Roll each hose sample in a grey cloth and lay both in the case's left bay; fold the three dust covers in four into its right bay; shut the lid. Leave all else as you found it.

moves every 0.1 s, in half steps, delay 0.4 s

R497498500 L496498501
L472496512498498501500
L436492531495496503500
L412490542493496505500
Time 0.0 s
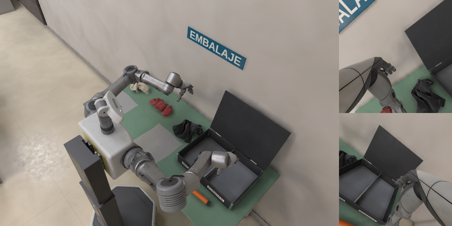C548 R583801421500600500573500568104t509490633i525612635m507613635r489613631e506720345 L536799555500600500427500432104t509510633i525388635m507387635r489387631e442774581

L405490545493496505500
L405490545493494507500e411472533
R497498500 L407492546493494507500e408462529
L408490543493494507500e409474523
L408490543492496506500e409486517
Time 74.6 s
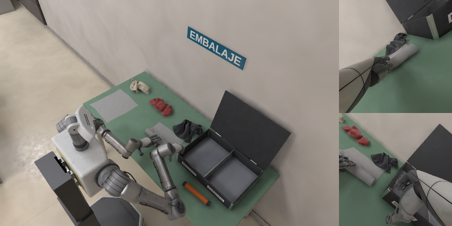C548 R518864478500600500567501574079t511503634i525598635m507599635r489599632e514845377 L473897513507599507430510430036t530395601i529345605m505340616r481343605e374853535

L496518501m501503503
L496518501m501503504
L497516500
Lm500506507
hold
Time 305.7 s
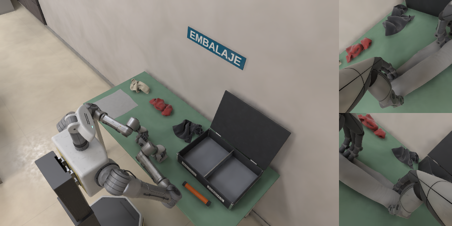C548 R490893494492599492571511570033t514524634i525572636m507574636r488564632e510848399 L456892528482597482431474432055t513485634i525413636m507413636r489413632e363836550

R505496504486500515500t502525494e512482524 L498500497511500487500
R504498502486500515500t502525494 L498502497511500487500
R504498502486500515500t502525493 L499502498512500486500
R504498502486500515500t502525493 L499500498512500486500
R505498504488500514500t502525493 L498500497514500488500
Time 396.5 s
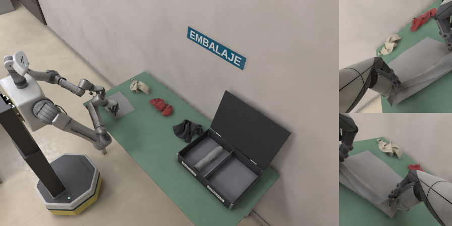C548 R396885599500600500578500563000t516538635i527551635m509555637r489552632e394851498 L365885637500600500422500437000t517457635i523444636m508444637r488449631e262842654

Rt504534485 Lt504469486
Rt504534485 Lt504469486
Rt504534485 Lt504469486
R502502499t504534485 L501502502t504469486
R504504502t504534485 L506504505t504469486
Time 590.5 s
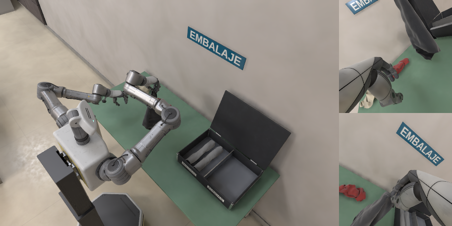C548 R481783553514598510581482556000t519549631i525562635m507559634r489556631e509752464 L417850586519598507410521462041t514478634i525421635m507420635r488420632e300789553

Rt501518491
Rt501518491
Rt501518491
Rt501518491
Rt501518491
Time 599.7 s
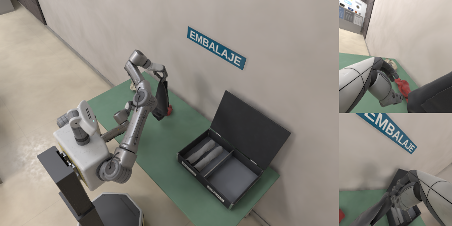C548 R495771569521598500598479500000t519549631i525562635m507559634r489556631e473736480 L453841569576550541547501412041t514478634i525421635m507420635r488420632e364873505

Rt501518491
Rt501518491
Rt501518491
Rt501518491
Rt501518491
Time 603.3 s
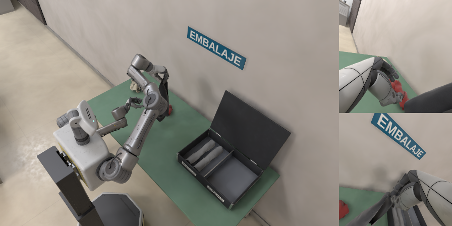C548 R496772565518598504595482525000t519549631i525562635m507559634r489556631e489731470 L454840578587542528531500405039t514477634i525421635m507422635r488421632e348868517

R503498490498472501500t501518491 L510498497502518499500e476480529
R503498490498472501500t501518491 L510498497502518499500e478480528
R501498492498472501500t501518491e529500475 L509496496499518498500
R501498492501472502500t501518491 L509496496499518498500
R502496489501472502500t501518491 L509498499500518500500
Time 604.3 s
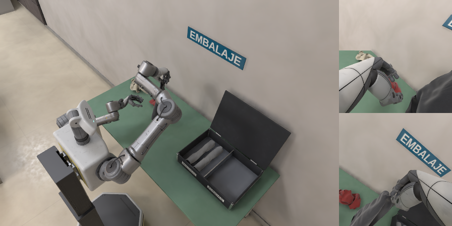C548 R498771562513599510570484570000t519549631i525562635m507559634r489556631e507731455 L456839577592539496496499400039t514477634i525421635m507422635r488421632e332857530

R503498490500470503500t501518491 L510498497500518500500
R503498490498472501500t501518491e518508480 L510496497500518500500
R501496492498472501500t501518491 L510496497499518498500
R501496492498472501500t501518491 L508496497499518498500
R501498492498472501500t501518491 L509496496500518500500
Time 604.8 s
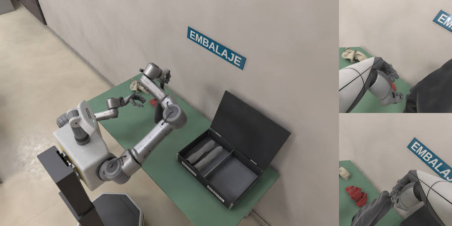C548 R498772561509599511549486586000t519549631i525562635m507559634r489556631e514734449 L459839577590538480479499402039t514477634i525421635m507422635r488421632e328849537

R501498492500472503500t501518491 L512496496502518499500
R503496490500472503500t501518491 L512498499500518497500
R503498490498472501500t501518491 L510498497499520498500
R501498492500472500500t501518491 L510496497500518500500
R501498492500472500500t501518491 L512496496500518500500
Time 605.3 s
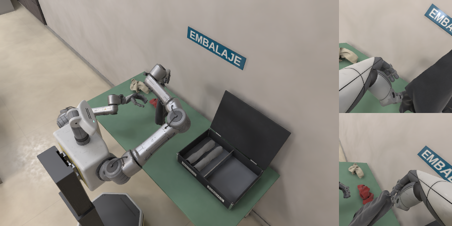C548 R498771560505599511524488596000t519549631i525562635m507559634r489556631e518736445 L462839576586537465462499407039t514477634i525421635m507422635r488421632e326839546

R501498492498470501500t501518491 L512496496500518500500
R503498490498472501500t501518491e504512502 L512496496500518500500
R501498492498472501500t501518491e501510504 L510498497500518500500
R501498492498472501500t501518491 L513496494500520500500
R501498492498472501500t501518491 L512496496500518500500
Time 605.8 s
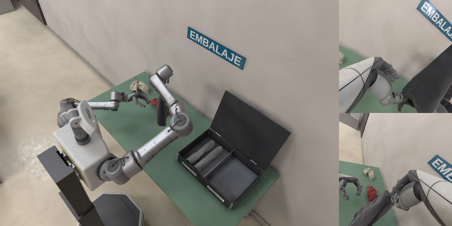C548 R499772558502599511497489599000t519549631i525562635m507559634r489556631e522740443 L466838575579536450447499415039t514477634i525421635m507422635r488421632e326825557

R503498490498472501500t501518491 L514496495500518500500
R501498492498472501500t501518491 L512498496500518500500
R501498492498472501500t501518491 L510496497502516499500
R501498492498472501500t501518491 L507496500502516499500
R500496493498482501500t501518491 L503496498500512500500
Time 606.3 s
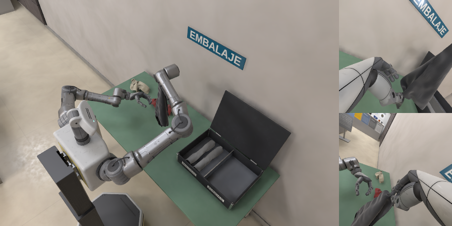C548 R499772557498600510470490595000t519549631i525562635m507559634r489556631e522744444 L469838574569535436432499426039t514477634i525421635m507422635r488421632e333802569

Rt501518491
Rt501518491 Le515490504
Rt501518491
Rt501518491
Rt501518491
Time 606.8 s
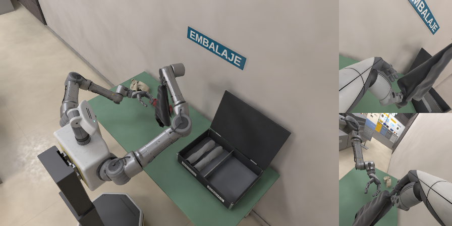C548 R500772556496600508453491588000t519549631i525562635m507559634r489556631e522747447 L471838575562534429424500435039t514477634i525421635m507422635r488421632e342785574

Rt501518491
Rt501518491
R500498497t501518491 L501500494
Rt501518491
Rt501518491
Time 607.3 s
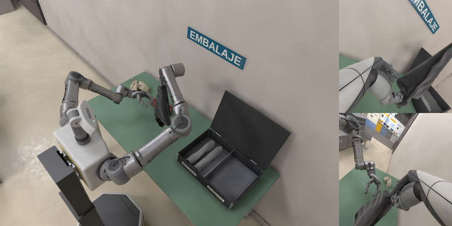C548 R500772556496600508453491588000t519549631i525562635m507559634r489556631e522747447 L471838574562534429424500435039t514477634i525421635m507422635r488421632e343784574

Rt501518491
Rt501518491
Rt501518491
Rt501518491
Rt501518491
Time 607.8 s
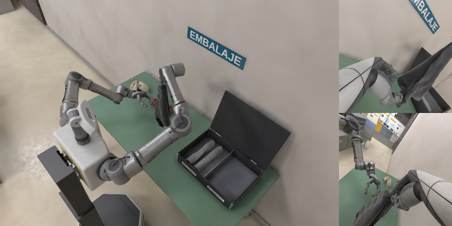C548 R500772556496600508453491588000t519549631i525562635m507559634r489556631e522747447 L471838574562534429424500435039t514477634i525421635m507422635r488421632e343784574

Rt501518491
Rt501518491
Rt501518491
Rt501518491
Rt501518491
Rt501518491
Rt501518491
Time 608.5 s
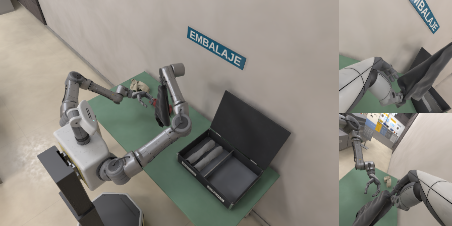C548 R500772556496600508453491588000t519549631i525562635m507559634r489556631e522747447 L471838574562534429424500435039t514477634i525421635m507422635r488421632e343784574

Rt501518491
Rt501518491
Rt501518491
Rt501518491
Rt501518491
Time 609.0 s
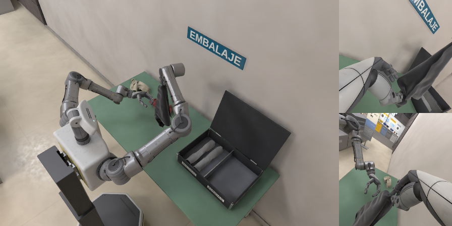C548 R500772556496600508453491588000t519549631i525562635m507559634r489556631e522747447 L471838574562534429424500435039t514477634i525421635m507422635r488421632e343784574

Rt501518491
Rt501518491
Rt501518491
Rt501518491
Rt501518491
Rt501518491
Rt501518491 Lt500499500i500501500m500501500r500502500
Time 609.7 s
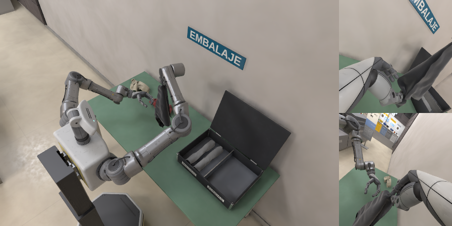C548 R500772556496600508453491588000t519549631i525562635m507559634r489556631e522747447 L471838574562534429424500435039t514477634i525421635m507422635r488421632e343784574

Rt501518491 L508506484497502500500t500498500
Rt501518491 L521518471492506496500t501492499i500504500m500502500
Rt501518491 L527524462490508493500t500499500i500502500m500501500
Rt501518491 L528526460491510491500t500495499i500503499m500502499
Rt501518491 L528526460493510493500t499503501i500499500m500500501
R499498496t501518491 L528522460491508494500t500501500i500500501m500500501r500501500
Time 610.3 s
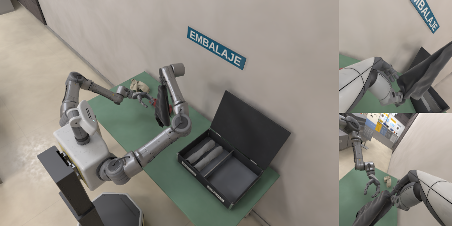C548 R500771556496600508453491588000t519549631i525562635m507559634r489556631e522747447 L473840571560531427423499436036t514475634i525423635m507423635r489423632e346787575

Rt501518491 L523518464494504495500t500499500i500501500m500500501
Rt501518491 L520510466t500501500i500501500
Rt501518491 L517504468500500500500
Rt501518491 L519504467i500499500
Rt501518491 L518504470
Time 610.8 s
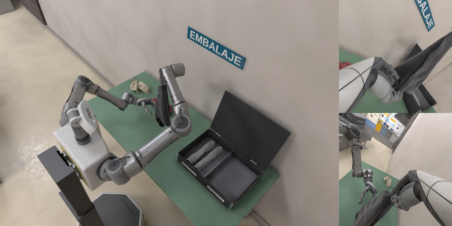C548 R500772557496600508453491588000t519549631i525562635m507559634r489556631e522747447 L480847561556521420418500442033t515474634i525424636m507423636r489424632e355796575

Rt501518491 L518506470
Rt501518491 L512502479
Rt501518491
Rt501518491
Rt501518491
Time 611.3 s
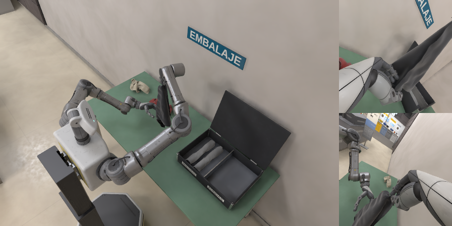C548 R500772556496600508453491588000t519549631i525562635m507559634r489556631e521747447 L485849554556521420418500443034t514475634i525425635m507424636r489424632e357802574

Rt501518491
Rt501518491
Rt501518491
Rt501518491
Rt501518491 L499496496
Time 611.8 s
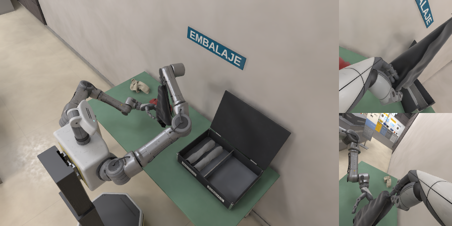C548 R500772556496600508453491588000t519549631i525562635m507559634r489556631e521747447 L486849553556521420418500442034t514475634i525425635m507424636r489424632e357803573

Rt501518491
Rt501518491
Rt501518491
Rt501518491
Rt501518491
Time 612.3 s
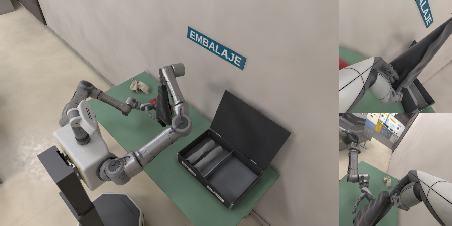C548 R500772556496600508453491588000t519549631i525562635m507559634r489556631e522747447 L486849553556521420418500442034t514475634i525425635m507424636r489424632e357803573

Rt501518491
Rt501518491
Rt501518491
Rt501518491
Rt501518491
